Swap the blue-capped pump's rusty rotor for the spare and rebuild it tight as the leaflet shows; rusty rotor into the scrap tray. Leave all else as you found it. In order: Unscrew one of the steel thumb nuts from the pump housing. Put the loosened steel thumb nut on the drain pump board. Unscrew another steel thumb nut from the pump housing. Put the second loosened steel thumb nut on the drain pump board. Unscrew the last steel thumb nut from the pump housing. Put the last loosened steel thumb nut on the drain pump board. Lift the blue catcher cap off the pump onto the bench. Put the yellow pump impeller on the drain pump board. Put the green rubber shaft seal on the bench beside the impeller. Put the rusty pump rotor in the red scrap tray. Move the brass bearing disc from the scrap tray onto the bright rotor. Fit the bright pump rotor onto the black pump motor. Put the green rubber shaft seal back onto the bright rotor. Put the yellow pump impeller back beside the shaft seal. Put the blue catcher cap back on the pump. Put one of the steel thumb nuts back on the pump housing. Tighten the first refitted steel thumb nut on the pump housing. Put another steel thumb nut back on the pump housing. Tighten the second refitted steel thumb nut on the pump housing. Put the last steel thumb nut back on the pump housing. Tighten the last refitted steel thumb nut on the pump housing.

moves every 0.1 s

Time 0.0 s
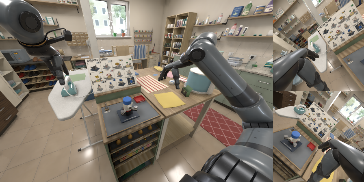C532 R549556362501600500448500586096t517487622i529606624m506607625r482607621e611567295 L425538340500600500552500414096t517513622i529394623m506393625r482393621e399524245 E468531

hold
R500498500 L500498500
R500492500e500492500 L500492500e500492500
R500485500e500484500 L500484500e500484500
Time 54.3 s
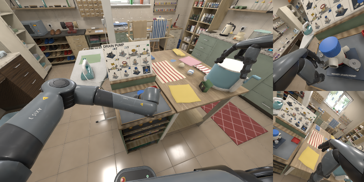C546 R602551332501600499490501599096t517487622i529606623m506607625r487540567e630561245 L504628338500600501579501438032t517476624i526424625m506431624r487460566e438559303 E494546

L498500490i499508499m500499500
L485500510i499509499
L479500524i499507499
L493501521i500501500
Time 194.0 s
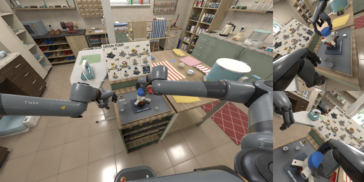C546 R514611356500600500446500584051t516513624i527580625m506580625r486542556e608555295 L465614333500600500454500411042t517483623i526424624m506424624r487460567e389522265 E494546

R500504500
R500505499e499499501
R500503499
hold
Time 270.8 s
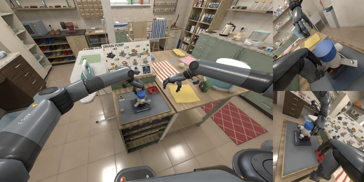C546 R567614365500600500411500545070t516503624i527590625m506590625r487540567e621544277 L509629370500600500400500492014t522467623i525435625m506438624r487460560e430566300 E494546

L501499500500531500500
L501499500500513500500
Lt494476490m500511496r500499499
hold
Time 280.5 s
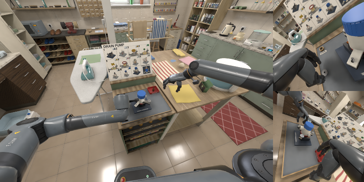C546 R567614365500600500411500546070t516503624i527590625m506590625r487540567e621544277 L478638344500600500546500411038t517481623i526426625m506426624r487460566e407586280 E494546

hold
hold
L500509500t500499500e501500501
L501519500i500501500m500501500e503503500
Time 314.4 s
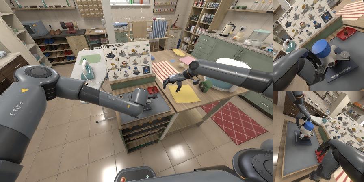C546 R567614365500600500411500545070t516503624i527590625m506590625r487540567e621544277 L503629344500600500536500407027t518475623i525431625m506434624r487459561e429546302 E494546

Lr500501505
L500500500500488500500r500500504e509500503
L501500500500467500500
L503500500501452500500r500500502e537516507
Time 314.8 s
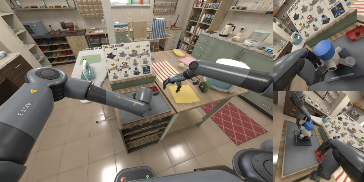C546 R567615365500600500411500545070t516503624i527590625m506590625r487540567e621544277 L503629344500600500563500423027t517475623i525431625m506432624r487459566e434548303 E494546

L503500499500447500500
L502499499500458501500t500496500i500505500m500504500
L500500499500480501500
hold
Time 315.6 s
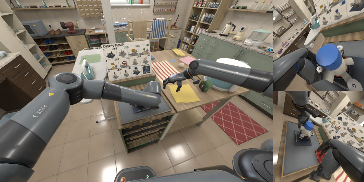C546 R567614365500600500411500545070t516503624i527590625m506590625r487540567e621544277 L504628344500600500592500460018t517471623i525435625m506437624r487460566e445554304 E494546

Lt501485495i499509497m500506497
L499499500500512500500t502486496i499509497r500500497
L499499500500533500500t502484495i499510497m500505498r500500497e479484499
L499499501500548500500t502483495m500506498r500500497
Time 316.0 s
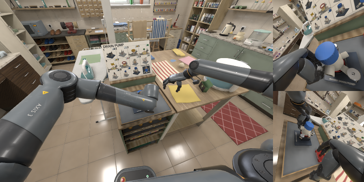C546 R567614365500600500411500545070t516503624i527590625m506590625r487540567e621544277 L503629344499600500575500433015t519469623i525437624m506439623r487460562e441552304 E494546

L498499501500552500500t501480493i499511496m500507497r500500497
L498499501500542499500t499478492i499513496m500507497r500500497e469483493
L499499501500521499500t498477491i499514495m500507497
L500499502500506500500t496477491r500499497
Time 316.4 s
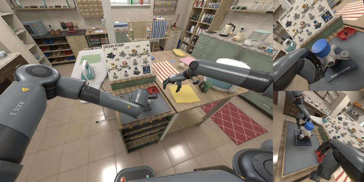C546 R567614365500600500411500545070t516503624i527590625m506590625r487540567e621544277 L503629344500600500536500407014t522469623i525436624m506441623r487460559e430545302 E494546

hold
hold
Lt495477491m500506497r500499499
hold
Lt497488496i499507498m500503499
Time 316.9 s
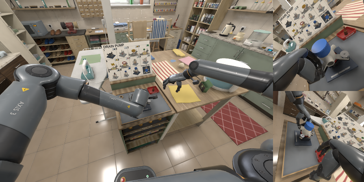C546 R567614365500600500411500545070t516503624i527590625m506590625r487540567e621544277 L503629344500600500536500407014t521469623i525436624m506441623r487458557e430545302 E494546

Lt501500500i500500501m500501500r500501500
Lt501501500i500499500m500499500
Lt500501500i500498500m500498500
Lt499501500m500497500
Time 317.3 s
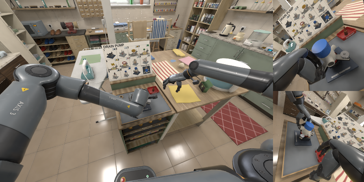C546 R567614365500600500411500545070t516503624i527590625m506590625r487540567e621544277 L503629344500600500536500407019t523472623i525435625m506439623r487459557e430545302 E494546

Lt499502500i500497500m500497500
Lt497505500i500495500m500492501r500501504
Lt495506500m500492501r500501505
Lr500501506
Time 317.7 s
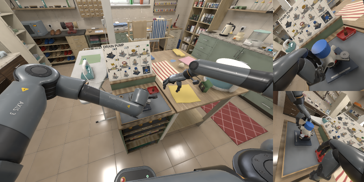C546 R567614365500600500411500545070t516503624i527590625m506590625r487540567e621544277 L503629344500600500536500407030t519477623i526430625m506431624r487460561e430545302 E494546

Lt497502500r500500506
L500494499t499504500i500495500m500495500r500500505
L500485500t499509500i501490500m500490500
L495480499500503500500t499515500i501485500m500485500
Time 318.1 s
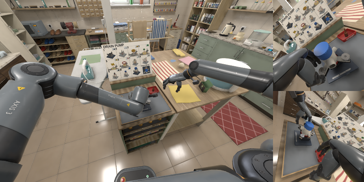C546 R567615365500600500411500545070t516503624i527590625m506590625r487540567e621544277 L503625344500600500535500406043t517483623i526423625m506423624r487460566e429544302 E494546

L487482496500508500500t500516500i501485500m500484500
L474486494500516500500
L459488491500525500500t500506500
L451490487499529500500e437482459
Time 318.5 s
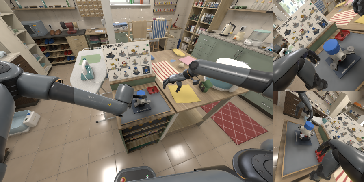C546 R567615365500600500411500545070t516503624i527590625m506590625r487540567e621544277 L490619341500600501507501400070t517496623i527410625m506410624r487460566e413538294 E494546

L448491486499531500500e439483449
L449490486500532500500e447485443
L451491486499531500500e458484442
L460492489499525500500
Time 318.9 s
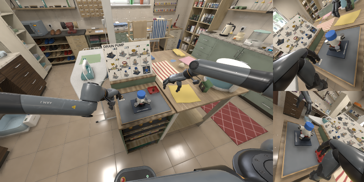C546 R567614365500600500411500545070t516503624i527590625m506590625r487540567e621544277 L468615336499600500462500407070t517497623i527410625m506410624r487460566e390530271 E494546

L474494494500517499500
L486497498500509499500
hold
L499500501
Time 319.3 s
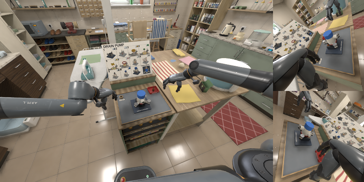C546 R567614365500600500411500545070t516503624i527590625m506590625r487540567e621544277 L463613334500600501451501413070t517497623i527410625m506410624r487460566e385528262 E494546

hold
hold
hold
L499500499
L499501499
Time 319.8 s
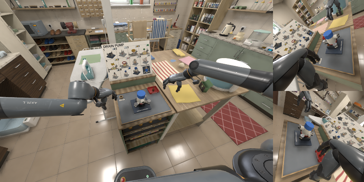C546 R567614365500600500411500545070t516503624i527590625m506590625r487540567e621544277 L463613334500600501451501413070t517497623i527410625m506410624r487460566e385528262 E494546

hold
hold
hold
hold
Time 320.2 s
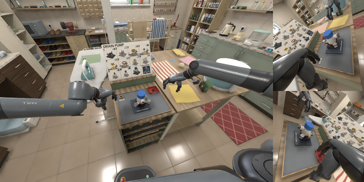C546 R567614365500600500411500545070t516503624i527590625m506590625r487540567e621544277 L463614334500600501451501413070t517497623i527410625m506410624r487460566e385528262 E494546

hold
hold
hold
hold
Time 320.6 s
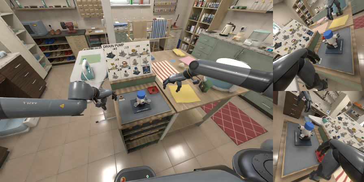C546 R567614365500600500411500545070t516503624i527590625m506590625r487540567e621544277 L463614334500600501451501413070t517497623i527410625m506410624r487460566e385528262 E494546

done
